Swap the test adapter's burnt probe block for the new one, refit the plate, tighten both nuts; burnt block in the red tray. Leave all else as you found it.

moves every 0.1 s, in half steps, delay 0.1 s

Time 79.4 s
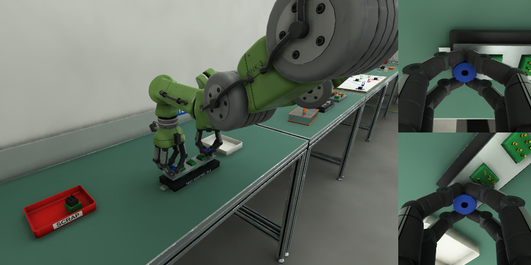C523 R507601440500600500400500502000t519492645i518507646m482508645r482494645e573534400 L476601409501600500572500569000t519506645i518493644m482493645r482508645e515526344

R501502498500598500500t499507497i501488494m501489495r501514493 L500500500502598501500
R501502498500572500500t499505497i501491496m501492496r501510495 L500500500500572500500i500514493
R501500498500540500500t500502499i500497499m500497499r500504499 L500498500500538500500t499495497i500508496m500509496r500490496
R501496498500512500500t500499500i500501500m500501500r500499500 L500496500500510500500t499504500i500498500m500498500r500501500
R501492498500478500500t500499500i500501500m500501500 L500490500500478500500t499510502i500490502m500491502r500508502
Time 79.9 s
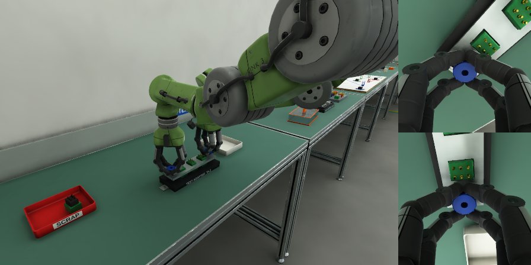C523 R507601440500600500436500577000t519491646i518507646m482508645r482493646e573534400 L476601409500600500600500491000t519506645i518493644m482493645r482508645e514525344

R501488498500450500500t500498500i500502500m500502500r500499500 L502486501500450500500t499511502i500489503m500490502r500509502
R501488498500416500500t500498500i500502499m500502500r500499499 L502486501500416500500t499509501i500489502m500490501r500509501
R501488498500392500500t500494500i500506499m500507500r500494499 L503492499500390500500t500504501i500495501m500495501r500507501
R503494499500380500500t499493501i500507500m500508501r500494499 L503496499500378500500t500501500i500499500m500499500r500502500
R503496499500376500500t499493500i500508500m500508501r500493499 L503498499500376500500t500499500r500499500
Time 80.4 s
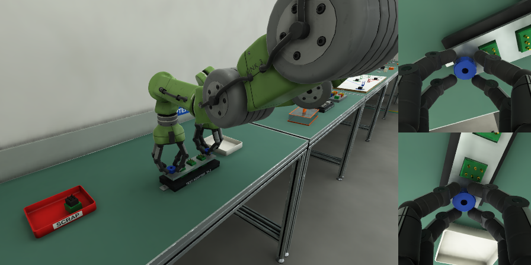C523 R507599440500600500406500534009t519487646i518512646m482512645r482487647e573534400 L476599410501600500591500542021t518519647i518481647m482482647r482519647e515526344

R503500499500374500500t500498501i500504501m500503501r500496501 L501498498499376502500
R500498500500374500500i500501500 L501498498499376502500
R501498498500376500500t500501500m500499500r500500501 L501498498500374500500
R503498499500376500500i500499500m500499500r500501500 L503498499500376500500
R503500499500376500500 L503498499500376500500
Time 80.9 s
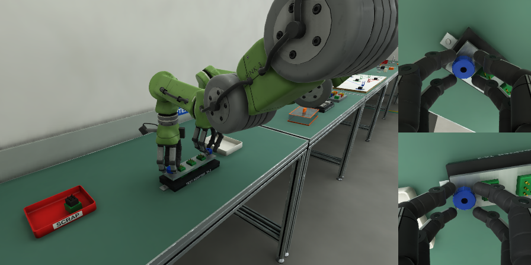C523 R507599440500600500427500431020t519482647i518518646m482518646r482481647e573533400 L476599410500600500503500600020t518518647i518482647m482482647r482517647e515528343

R503500499500376500500 L503498499500376500500
R501498498502376501500 L501498498500374500500
R501498498502374501500 L501498498500374500500
R501498498500374500500 L501498498500376500500
R503498499500376500500 L501498498500376500500
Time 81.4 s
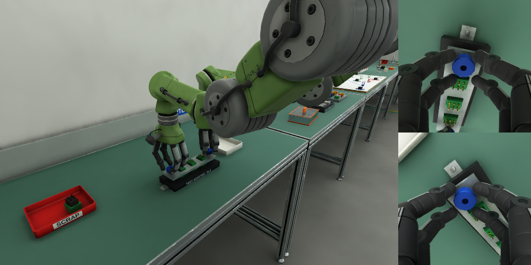C523 R507599440500600500528500404019t518482646i518518646m482517646r482482647e573532400 L476599410500600500412500548020t518518647i518482647m482482647r482518647e515530343

R503498499500376500500 L501498498500376500500
R503498499502376501500 L503498499498376499500
R501496498502374501500 L503498499500376500500
R503498499500376500500 L503498499500376500500
R503498499500376500500 L501498498500376500500
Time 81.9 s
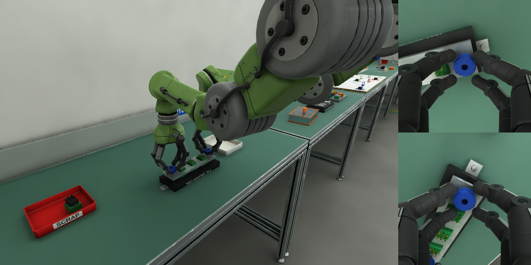C523 R507599440500600500598500482019t518482646i518518646m482517646r482482647e573531400 L476598410500600500417500444020t518518647i518482647m482482647r482518647e515531343

R500498500500376500500 L501498498500376500500
R501498498500374500500 L501498498500374500500
R501498498500374500500 L501498498500374500500
R503502499500376500500 L501502498500376500500
R503504499500380500500t500502500i500498500m500498500r500503500 L501506496500380500500t500497500i500503500m500503500r500497500
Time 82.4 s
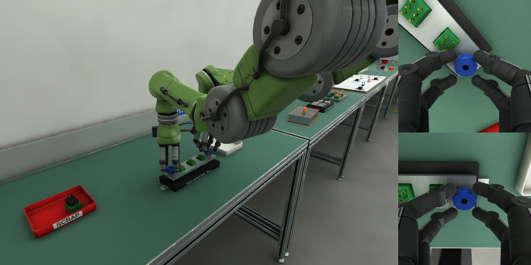C523 R507599440500600500560500580019t518482646i518518646m482517646r482482647e573529400 L476598410500600500513500401020t518518647i518482647m482482647r482518647e515532343

R503508499502400501500t500504500i500496500m500496500r500505500 L503508499500400500500t500494500i500506500m500505500r500495500
R503510499500428500500t500504500i500496500m500496500r500505500e499504502 L503508499500426500500m500505500r500495500
R501506498500460500500t500504500i500496500m500496500r500505500 L503506499500460500500t500494500i500506500m500505500r500495500
Rt500499500i500495500m500495500r500505500 L501502498t500498499i500503499m500503499r500497499
Rt500501499i500499499m500499499r500502499 Lt500493497i500511496m500511496r500489496
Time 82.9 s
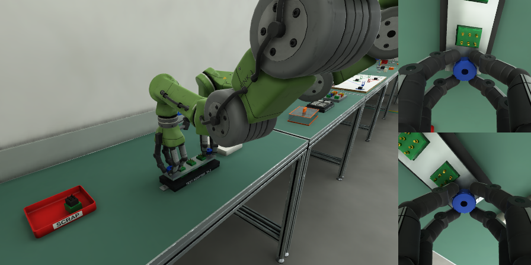C523 R507601440500600500489500599012t518486646i518514646m482514646r482487647e573530400 L476601409501600500578499438008t518512647i518487647m482487647r482513647e515534343

Rt500505498i500494497m500494497r500507496 Lt500488494i500517492m500517492r500483492
R503500499499504502500t500506498i500493497m500493497r500509496 L500498500500504500500t500486494i500519491m500519491r500481491
R500498500499524502500t500506498i500492497m500493497 L500496500500524500500
R500498500500550500500t500506497i500491496m500492497r500509496 L503496499502550501500t500493497i500510495m500509496r500489495
R500498500500584500500t500507497i500490495m500491496r500510495 L503496499502584501500
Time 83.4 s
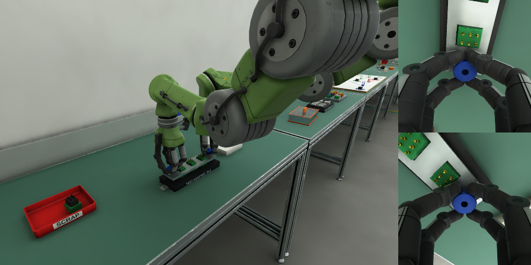C523 R507601440500600500490500600007t518488646i518511645m482509645r482491645e573530400 L476601409501600499577499436000t519508645i518492645m482493645r482509645e515534343

R500496500500610500500i500491496 L501496498500608500500
R500496500500622500500t500507497i500491496r500510495 L501496498500622500500i500512495m500510495r500488495
R500496500502624501500t500508497i500489495m500490495r500512494 L501496498500624500500t499492496i500514493m500512494r500486493
R500496500502624501500t500509496i500487494m500488494r500514493 L501498498500624500500t499491495i500516492m500514493r500484492
R500496500500624500500i500486494r500515493 L500498500502624501500t499490495i500517491m500515492r500483492
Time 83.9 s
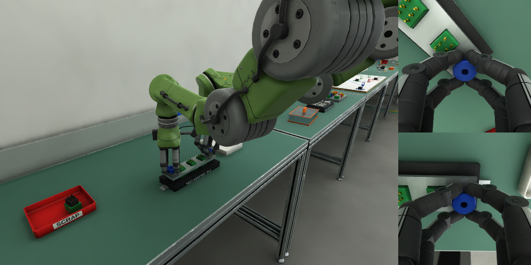C523 R507601440500600500576500565001t519491644i518508644m482507644r482492645e573531400 L476601409500600500493500400000t519507645i518491646m482493645r482509645e515533343

R500496500500626500500m500488494 L500496500502624501500
R500496500500626500500 L501496498500624500500
R499496502500626500500 L500496500500624500500
R501496503500624500500 L500496500500624500500
R502496501502624501500 L501496498502624501500
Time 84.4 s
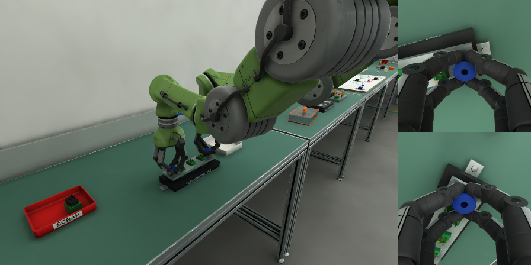C523 R507601440500600500596500472000t519492644i518508644m482507644r482493644e573532400 L476601409501600500413500451000t519507645i518492645m482493645r482508645e515532343

R502496501502626501500 L500496500502626501500
R502496501500626500500 L500496500500626500500e499488504
R502496501498626499500 L500496500499624502500
R502496501500624500500 L500496500502624501500
R504496501500626500500 L500496500502624501500
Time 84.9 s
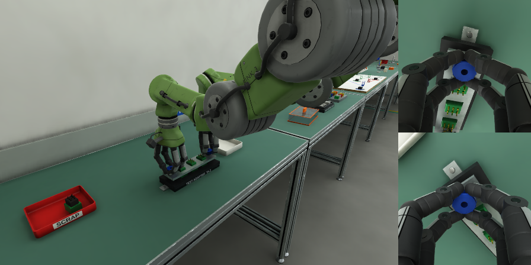C523 R507601440500600500508500400000t519492644i518508645m482507644r482493644e573533400 L476601409501600499423501564000t519506645i518492645m482493645r482508645e515530344

R502496501500626500500 L500496500502624501500
R502496501500626500500 L500496500502626501500
R502496501500624500500 L500496500500626500500
R502496501500624500500 L500496500500624500500
R503496499500624500500 L500496500502624501500
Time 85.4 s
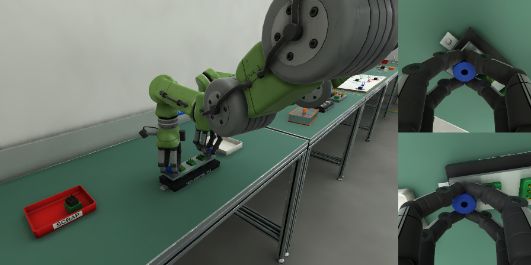C523 R507601440500600500415500448000t519492644i518508645m482507644r482493644e573534400 L476601409501600500522500597000t519506645i518492645m482493645r482508645e515529343

R503496499500626500500 L500496500502624501500
R503496499500626500500 L500496500502624501500
R503496499500622500500 L500496500500620500500
R503496499502600501500 L500496500500600500500
R503496499502574501500i500487493r500513493 L502496501500574500500i500516492m500514493r500484492e496488505
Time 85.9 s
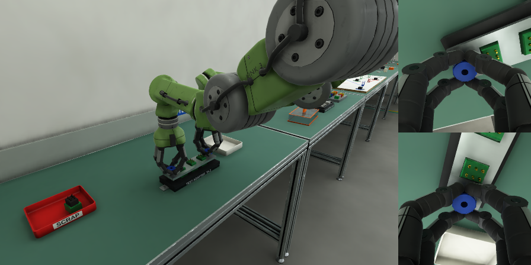C523 R507601440500600500415500552000t519492644i518508645m482507644r482493644e573534400 L476601409500600500597500526000t519507645i518492645m482493645r482508645e515527344

R503494499500540500500t499503498i500492496m500494497r500508496 L502494501502540501500t499496497i500510495m500509496r500490495
R503490499500512500500t499496501i500502500m500503501r500498500 L500490500502512501500t499504500i500499499m500498500r500501499
R503486499500478500500t499491502i500508502m500510503r500491502 L500486500500478500500t499510502i500491501m500490502r500508501
R503484499499450502500t499491502i500509502m500511503r500490502 L502482501500450500500t499510502i500490502m500489502r500509501
R503486499499416502500t499492502i500509502m500511503r500491502 L504484500500416500500t499508502i500490502m500489502r500508501
